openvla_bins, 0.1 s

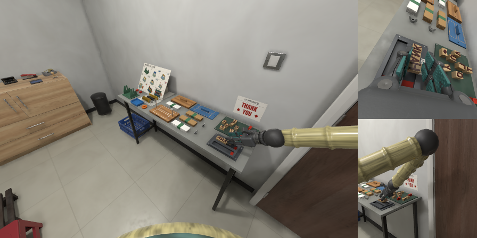R 319 118 784, -54 13 83, 65 -56 51, 32. Base. Camera 641, 0 -79 -61

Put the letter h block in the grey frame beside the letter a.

128 130 130 128 128 128 51 128 128 128
